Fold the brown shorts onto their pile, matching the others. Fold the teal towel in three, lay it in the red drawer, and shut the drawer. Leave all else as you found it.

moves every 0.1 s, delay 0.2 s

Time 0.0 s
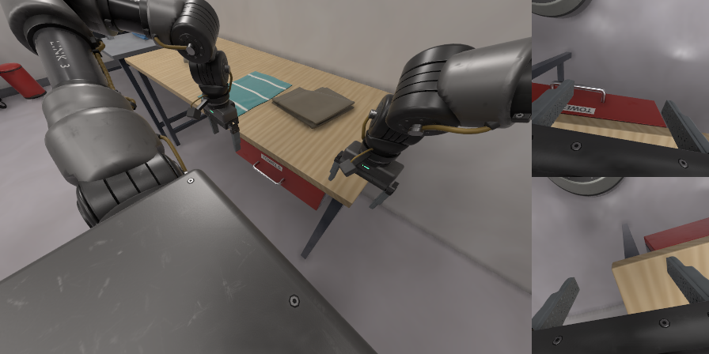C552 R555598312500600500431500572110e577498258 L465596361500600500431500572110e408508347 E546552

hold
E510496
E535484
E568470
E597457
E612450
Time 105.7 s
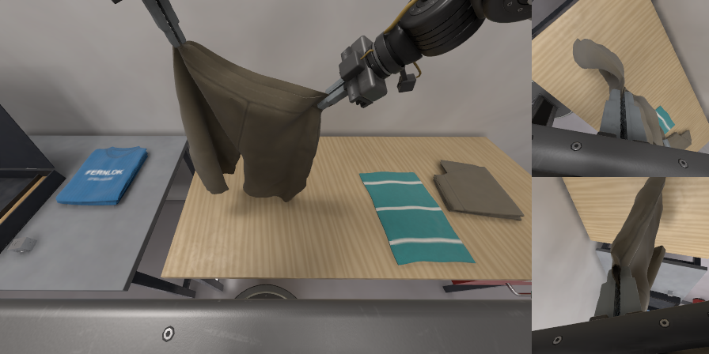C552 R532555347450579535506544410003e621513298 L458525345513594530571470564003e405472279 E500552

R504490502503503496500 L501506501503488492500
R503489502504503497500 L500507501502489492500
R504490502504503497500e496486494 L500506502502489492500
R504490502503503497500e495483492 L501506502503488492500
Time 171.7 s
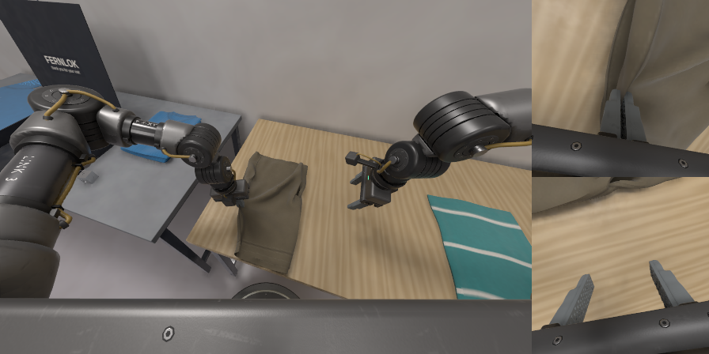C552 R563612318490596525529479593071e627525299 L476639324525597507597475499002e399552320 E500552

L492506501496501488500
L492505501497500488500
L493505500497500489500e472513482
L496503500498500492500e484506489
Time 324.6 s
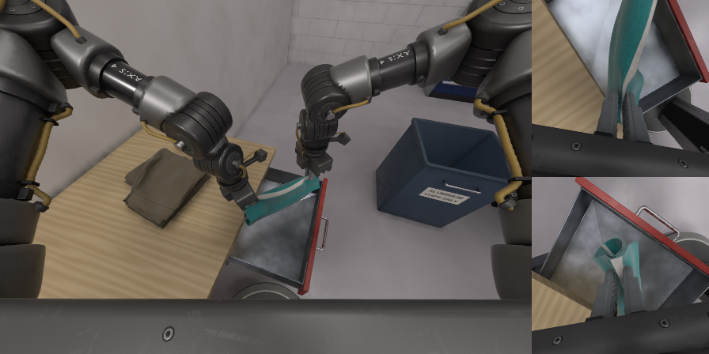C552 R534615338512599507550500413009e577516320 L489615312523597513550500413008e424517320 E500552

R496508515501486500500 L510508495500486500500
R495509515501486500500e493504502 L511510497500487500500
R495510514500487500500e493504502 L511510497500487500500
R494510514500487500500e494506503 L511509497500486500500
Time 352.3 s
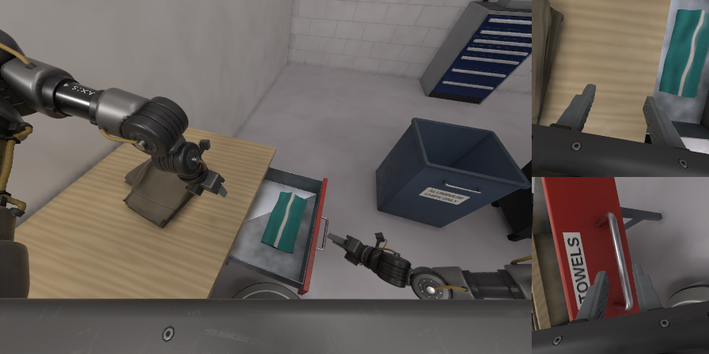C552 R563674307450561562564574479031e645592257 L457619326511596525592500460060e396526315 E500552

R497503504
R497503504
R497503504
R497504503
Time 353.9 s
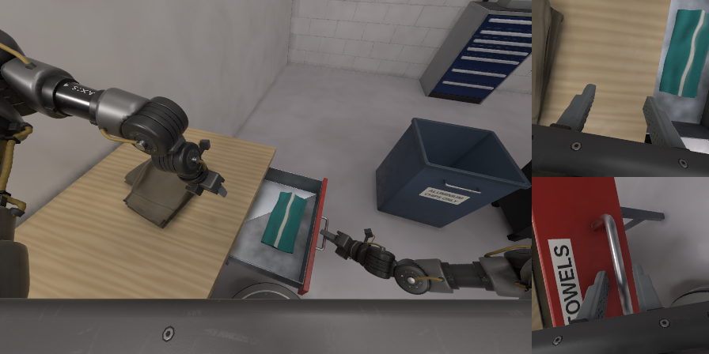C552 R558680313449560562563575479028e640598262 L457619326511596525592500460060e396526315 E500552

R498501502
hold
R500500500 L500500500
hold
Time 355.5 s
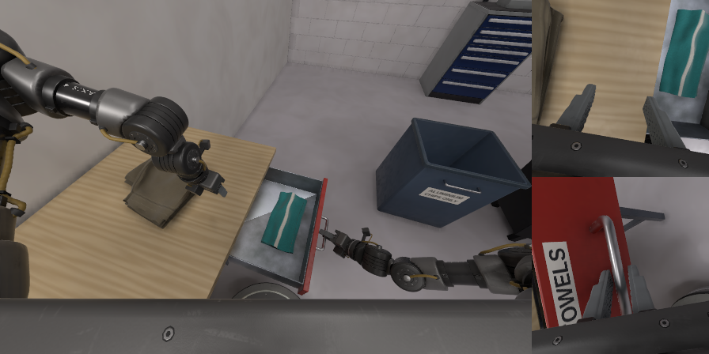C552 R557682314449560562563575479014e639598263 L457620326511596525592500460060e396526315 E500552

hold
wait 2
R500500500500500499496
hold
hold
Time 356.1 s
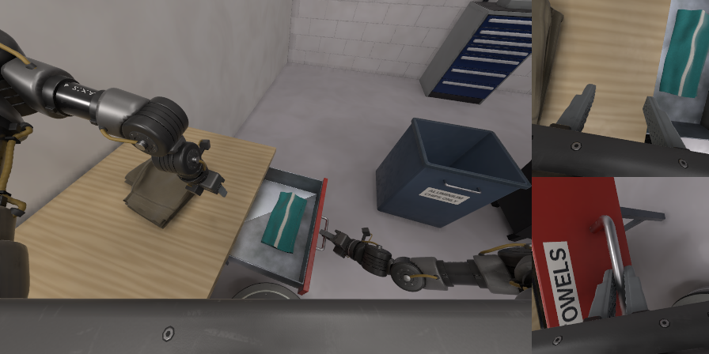C552 R557682315450560562563575479012e639598263 L457620326511596525592500460060e396526316 E500552

hold
R497500501
R494500502
R490500503
R487500504
R482500506
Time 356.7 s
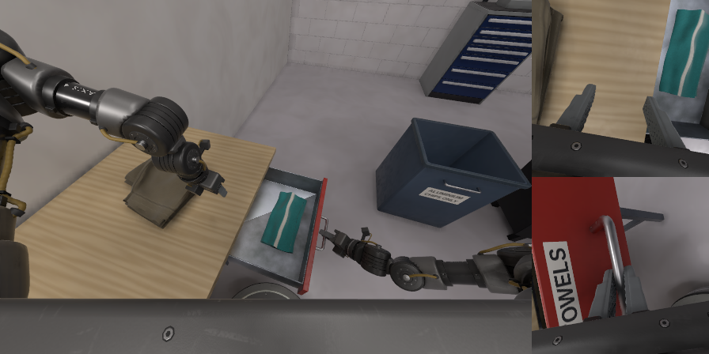C552 R556682315450561562564574479012e638599264 L457619326511596525592500460060e396526316 E500552

R477500508
R474500509
R474500509
R474500509
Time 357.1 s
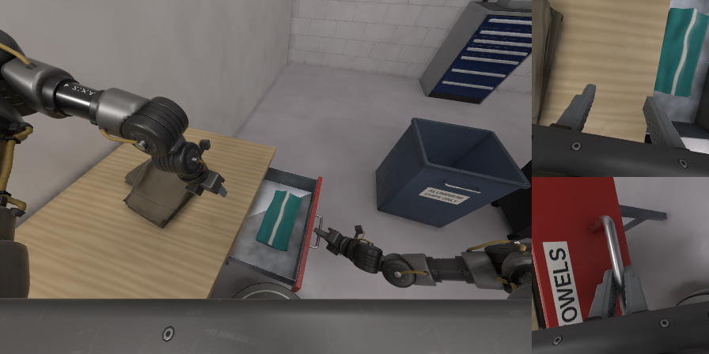C552 R549682318450561562564574479012e634603267 L457619326511596525592500460060e396526316 E500552

R474500509
R474500509
R474500509
R474500509
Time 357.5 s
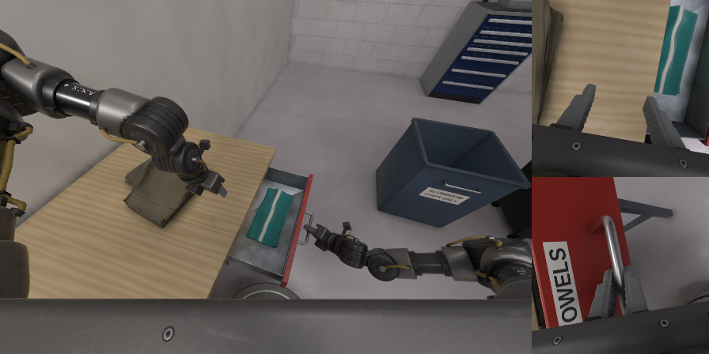C552 R539682321451561562564574478012e627608271 L457619326511596525592500460060e396526316 E500552

R474500509
R474500509
R474500509
R474500509
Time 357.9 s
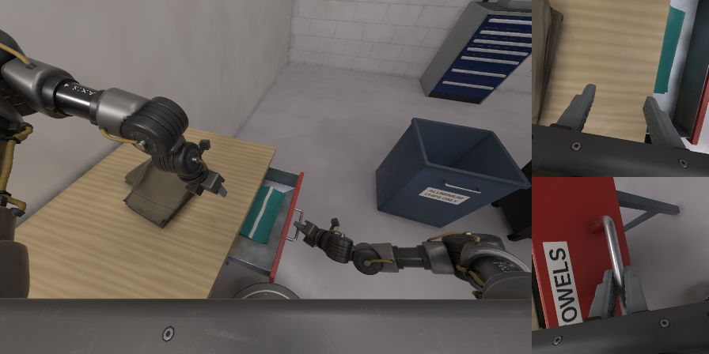C552 R529682325451561562564574479012e620612275 L457619326511596525592500460060e396526316 E500552

R474500509
R474500509
R474500509
R475500509
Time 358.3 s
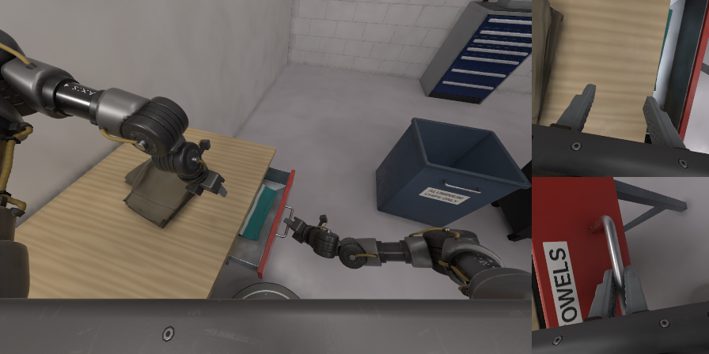C552 R518682328450561562564574479012e612616280 L457619326511596525592500460060e396526316 E500552

R475500509
R475500509
R476500508
R479500507
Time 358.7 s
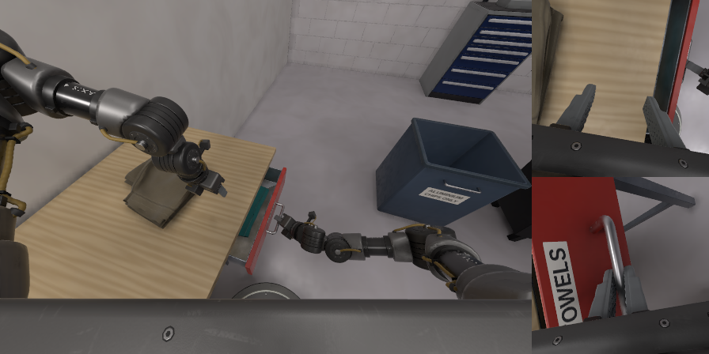C552 R508682332450561562564574479012e604619283 L457619326511596525592500460060e396526316 E500552

R483500506
R485500505
R486500504
R491500503
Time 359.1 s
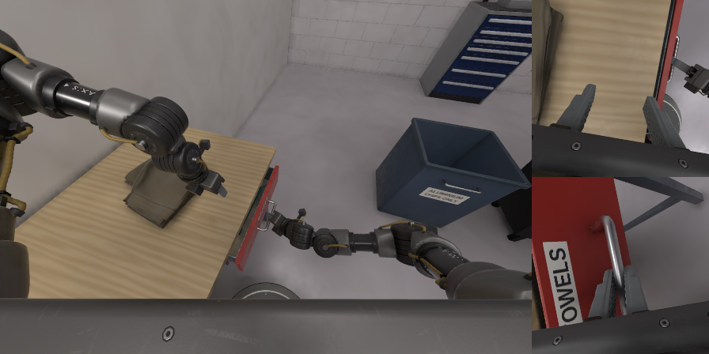C552 R500682334450561562564574479012e597621285 L457619326511596525592500460060e396526316 E500552

hold
hold
R499500500
hold
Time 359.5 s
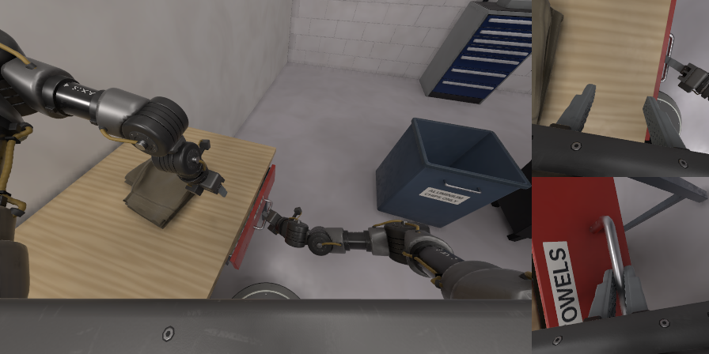C552 R497682335450561562564574479012e595621286 L457619326511596525592500460060e396526316 E500552

R497500501
R496500501
R495500501
R495500501
R494500502
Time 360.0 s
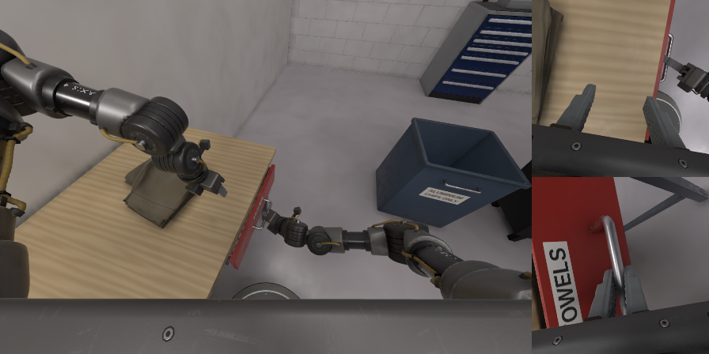C552 R496682336450561562564574479012e594621286 L457619326511596525592500460060e396526316 E500552

R494500502
R494500502
R495500501
R495500501
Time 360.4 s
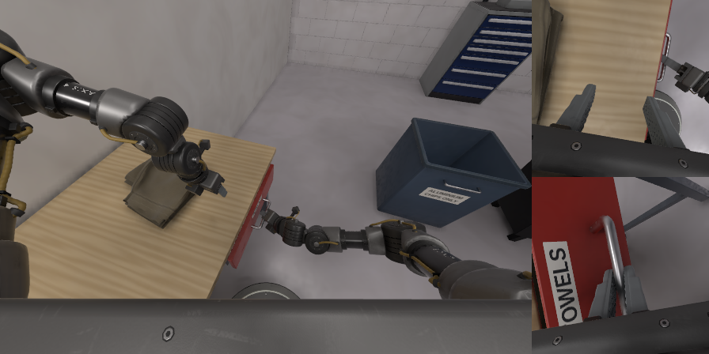C552 R495682336450561562564574479012e593622287 L457619326511596525592500460060e396526316 E500552

R495500501
R494500501
R494500501
R494500501
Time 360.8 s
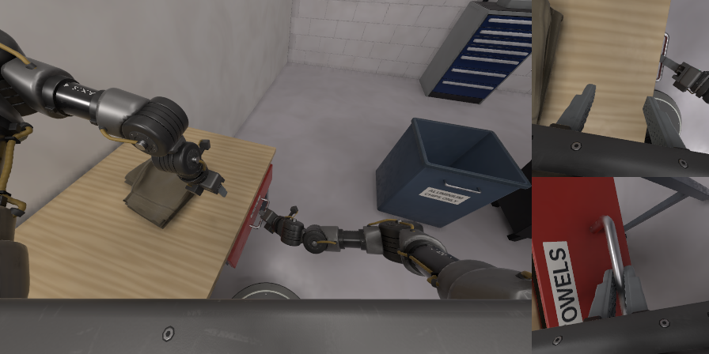C552 R493682337450561562564574479012e591622287 L457619326511596525592500460060e396526316 E500552

R495500501
R495500501
R494500501
R494500502
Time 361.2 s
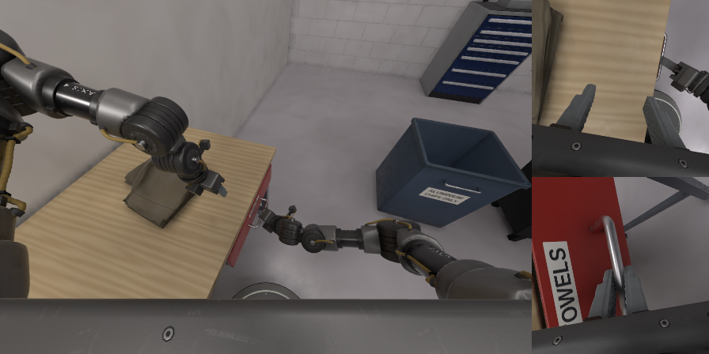C552 R492682337450561562564574479012e590622287 L457619326511596525592500460060e396526316 E500552

R495500501
R500500500500500500500
hold
hold
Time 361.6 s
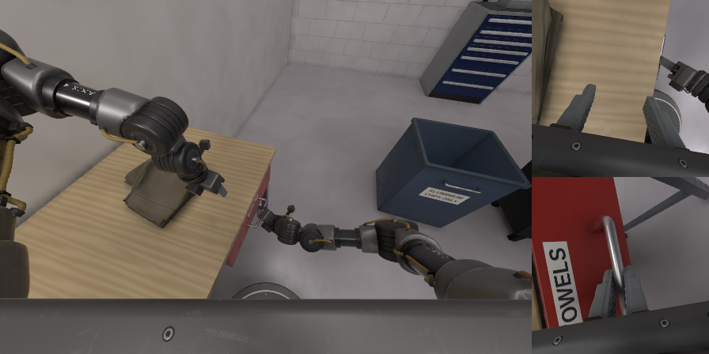C552 R491682338450561562564574479012e589622288 L457619326511596525592500460060e396526316 E500552

hold
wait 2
R499500500500500501518
hold
hold
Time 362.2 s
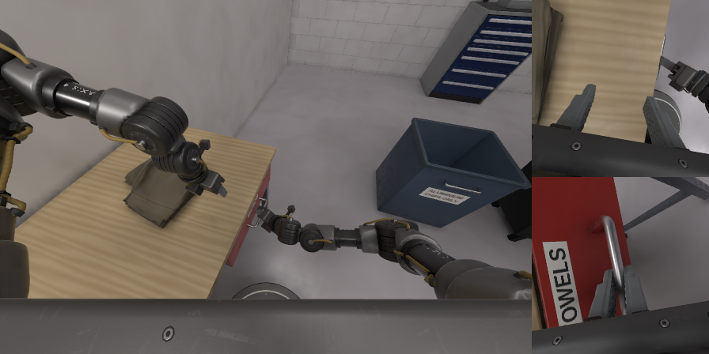C552 R491682337450561562564574479012e589622287 L457619326511596525592500460060e396526315 E500552

hold
hold
hold
R506493493
R512486486
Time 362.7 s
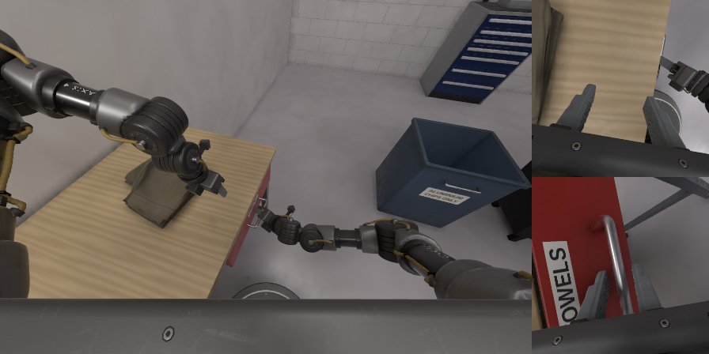C552 R491682337450560562563575479030e589622287 L457620326511596525592500460060e396526315 E500552

R515484483
R514484483500500499500
R513483483
R514483484500500499508
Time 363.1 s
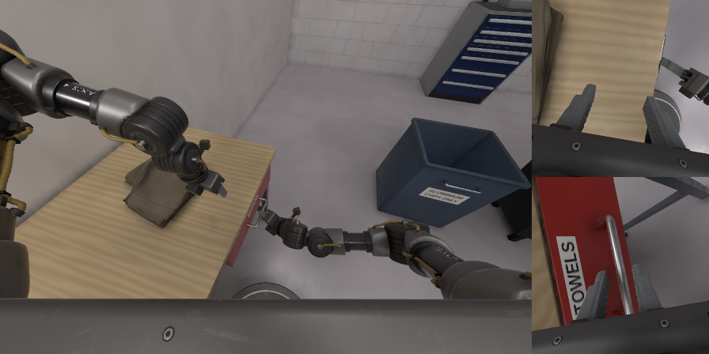C552 R496675331450561562564574478030e597621285 L457619326511596525592500460060e396526316 E500552

R520482485499499499500
R526480486497498499516
R529479487497497499500
R529479486497497499509
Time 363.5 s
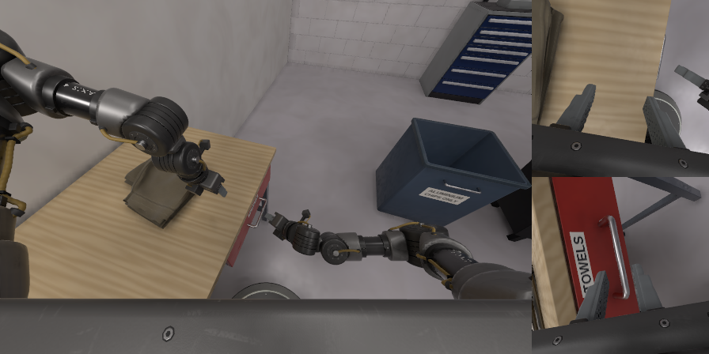C552 R505667324450563560565573478045e608617283 L457620326511596525592500460060e396526316 E500552

R529479486497498498500e531473501
R528479487497498498508
R529480487496497498500
R529480486496497498508
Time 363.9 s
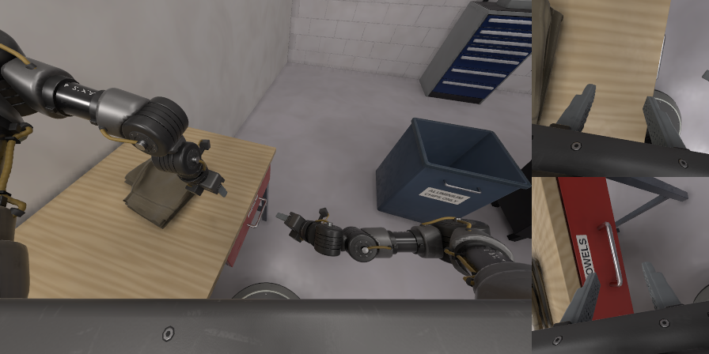C552 R518658318450566555568570477062e621606283 L457620326511596525592500460060e396526316 E500552

R529479486497498499500
R527481487497498499500
R517488492
R505496498499499499500
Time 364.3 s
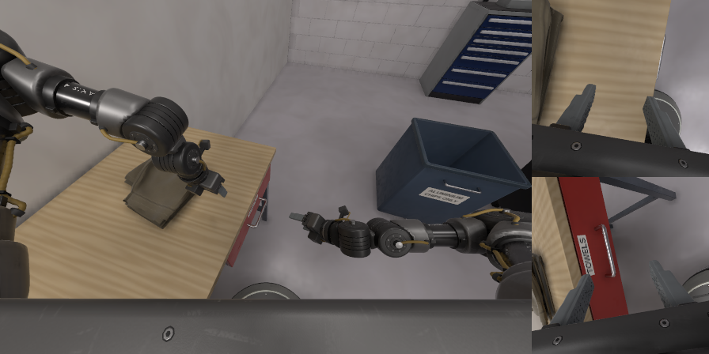C552 R530649312450570551570568476070e634592281 L457620326511596525592500460060e396526316 E500552

hold
hold
hold
hold
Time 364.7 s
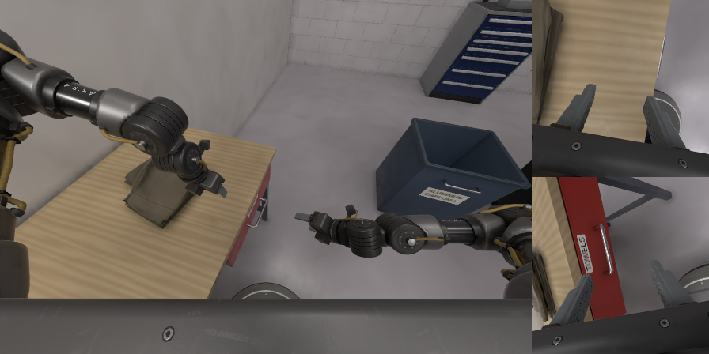C552 R532648312450571550571567476070e635589281 L457620326511596525592500460060e396526315 E500552

hold
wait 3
R500500499
hold
hold
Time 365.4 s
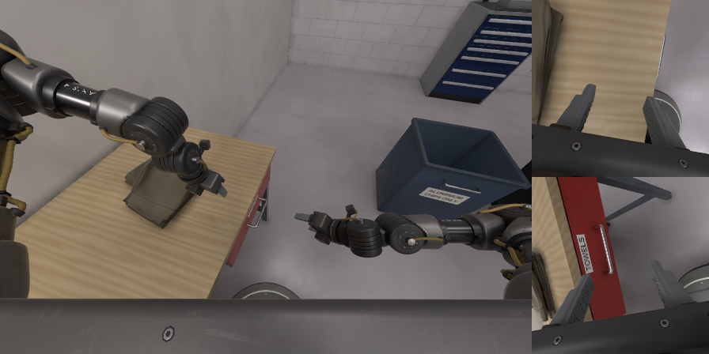C552 R532648312450571550571567476070e635589281 L457620326511596525592500460060e396526315 E500552

hold
hold
hold
hold
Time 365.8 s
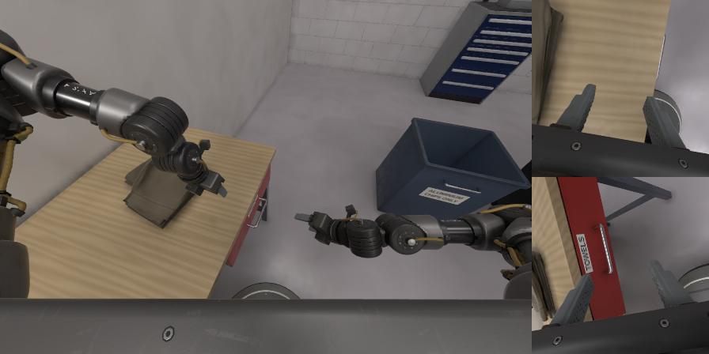C552 R532648312450571550571567476070e635589281 L457620326511596525592500460060e396526315 E500552

hold
hold
hold
hold
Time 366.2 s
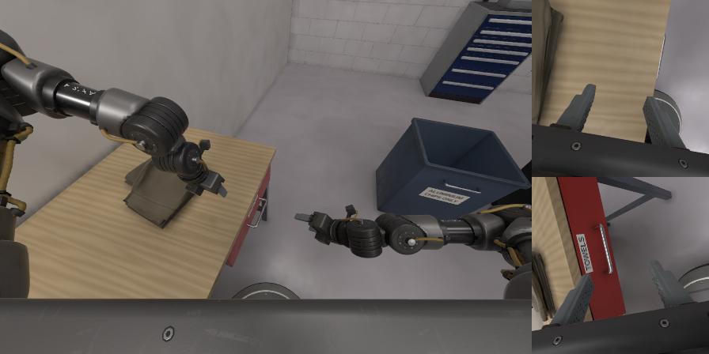C552 R532648312450571550571567476070e635590281 L457620326511596525592500460060e396526316 E500552

done
